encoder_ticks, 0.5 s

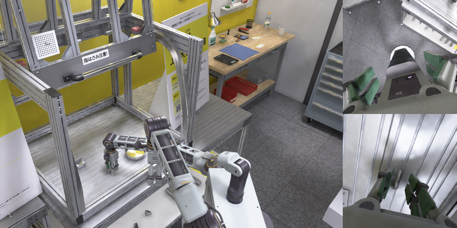R joints 59 52 -54 40 -110 81 -64, 628 -667 40, 1 -2 -100, -73 68 -2, 40. L joints 155 15 -103 86 -29 101 -110, 350 -43 625, 0 0 -100, 0 -100 0, 112. Torso joints 345. Camera 353 877 1555, -5 -82 -57, -100 2 5
2722,2641,1428,2501,792,2975,1322,40,3807,2221,875,3031,1720,3196,794,112,345

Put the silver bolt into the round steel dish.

2723,2627,1425,2474,786,2954,1316,40,3807,2221,875,3031,1720,3196,794,112,345
